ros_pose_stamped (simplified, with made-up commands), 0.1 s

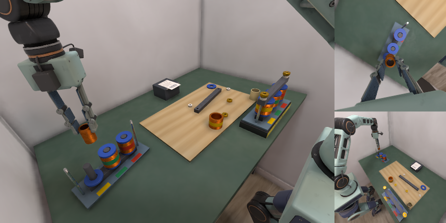R 542 342 1022, 0 0 -100, -62 -79 0, 34. Base. Camera 130 384 1276, 64 -52 -57, -68 -73 -9
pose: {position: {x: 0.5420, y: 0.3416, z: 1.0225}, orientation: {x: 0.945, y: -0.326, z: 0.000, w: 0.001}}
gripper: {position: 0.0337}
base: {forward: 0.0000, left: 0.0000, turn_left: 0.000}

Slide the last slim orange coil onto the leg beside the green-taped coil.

pose: {position: {x: 0.5344, y: 0.3770, z: 0.9985}, orientation: {x: 0.946, y: -0.326, z: 0.001, w: -0.002}}
gripper: {position: 0.0283}
base: {forward: -0.0001, left: -0.0001, turn_left: 0.000}
